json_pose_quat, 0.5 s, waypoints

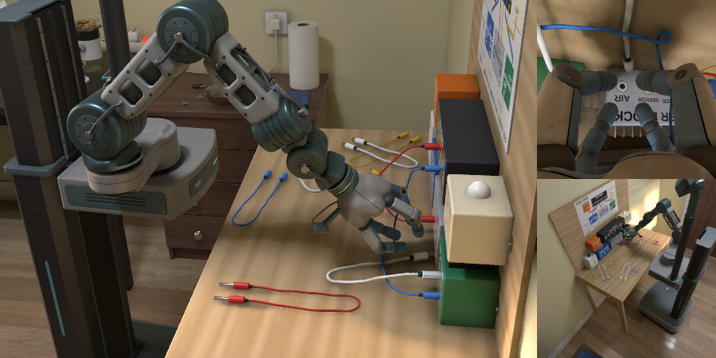R 619 -97 851, 65 27 -71, 20 84 50, 38, tips 0 -28 157, 28 0 157, 0 29 157, -28 0 157. Base. Camera 676 -1212 1551, -24 85 -47, 97 25 -5
{"arm": {"position": [0.619, -0.097, 0.851], "rotation": [0.316, 0.184, 0.907, 0.210], "gripper": 0.038, "thumb": [0.000, -0.028, 0.157], "index": [0.028, 0.000, 0.157], "middle": [0.000, 0.029, 0.157], "ring": [-0.028, 0.000, 0.157]}, "base": [0.000, 0.000, 0.000]}

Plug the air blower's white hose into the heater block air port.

{"arm": {"position": [0.628, -0.091, 0.848], "rotation": [0.318, 0.184, 0.906, 0.211], "middle": [0.000, 0.028, 0.158], "ring": [-0.029, 0.000, 0.157]}}
